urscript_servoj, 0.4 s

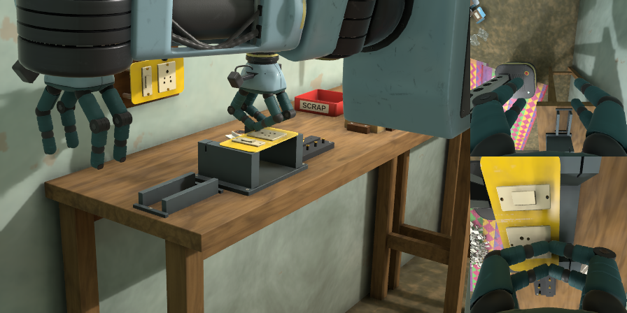R joints 95 45 -109 109 -91 73 -116, 438 -140 70, 0 0 -100, 100 0 0, 0, tips 19 -6 109, 19 7 109, -19 6 108, -19 -6 108. L joints 104 80 -99 125 -86 93 45, 380 329 164, 0 0 -100, 100 0 0, 75, tips 19 46 131, 19 -45 131, -19 -45 131, -19 45 131. Torso joints 674. Base. Camera -311 898 434, 59 -75 -31, -79 -62 0
servoj([1.6598, 0.7808, -1.9095, 1.9079, -1.5956, 1.2702, -2.0247]) # right
rq_move(255) # right
set_thumb([0.019, -0.006, 0.109]) # right
set_index([0.019, 0.007, 0.109]) # right
set_middle([-0.019, 0.006, 0.108]) # right
set_ring([-0.019, -0.006, 0.108]) # right
servoj([1.8136, 1.4033, -1.7364, 2.1880, -1.5090, 1.6221, 0.7773]) # left
rq_move(85) # left
set_thumb([0.019, 0.046, 0.131]) # left
set_index([0.019, -0.045, 0.131]) # left
set_middle([-0.019, -0.045, 0.131]) # left
set_ring([-0.019, 0.045, 0.131]) # left
set_torso([0.674])
set_base([0.000, 0.000, 0.0000])

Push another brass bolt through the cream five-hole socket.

rq_move(223) # right
set_thumb([0.019, -0.015, 0.109]) # right
set_index([0.019, 0.015, 0.109]) # right
set_middle([-0.019, 0.015, 0.109]) # right
set_ring([-0.019, -0.014, 0.109]) # right
rq_move(84) # left
set_index([0.019, -0.046, 0.131]) # left
set_middle([-0.019, -0.046, 0.131]) # left
set_ring([-0.019, 0.046, 0.131]) # left
set_base([0.000, 0.000, 0.0004])
